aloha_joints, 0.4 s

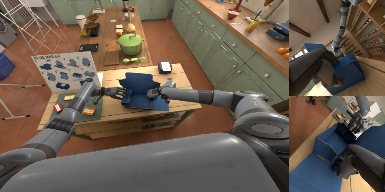R joints 35 55 -71 102 65 -29 -28, 492 -122 799, 12 -3 -99, 25 97 0, 0, tips 16 36 123, 24 48 124, 6 49 124, -13 50 120. L joints 29 26 -22 54 117 -87 -102, 512 100 854, -9 -69 -72, 9 72 -69, 46, tips 17 -15 123, 26 -78 125, 6 -79 125, -15 -79 121. Torso joints 754. Head -8 59. Camera 114 -9 1493, 51 -7 -85, -14 -99 0
[0.511, 0.453, -0.377, 0.943, 2.034, -1.514, -1.789, 0.48, 0.017, -0.015, 0.123, 0.026, -0.078, 0.125, 0.006, -0.079, 0.125, -0.015, -0.079, 0.121, 0.603, 0.961, -1.246, 1.775, 1.138, -0.511, -0.494, 0.00, 0.016, 0.036, 0.123, 0.024, 0.048, 0.124, 0.006, 0.049, 0.124, -0.013, 0.050, 0.120, 0.754, -0.140, 1.027]

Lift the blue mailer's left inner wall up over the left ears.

[0.451, 0.534, -0.503, 1.297, 1.852, -1.296, -1.531, 0.48, 0.017, -0.016, 0.124, 0.026, -0.078, 0.125, 0.006, -0.079, 0.124, -0.016, -0.079, 0.121, 0.600, 0.944, -1.257, 1.743, 1.145, -0.503, -0.513, 0.00, 0.023, 0.074, 0.102, 0.022, 0.027, 0.112, 0.006, 0.039, 0.117, -0.013, 0.048, 0.119, 0.753, -0.140, 1.027]
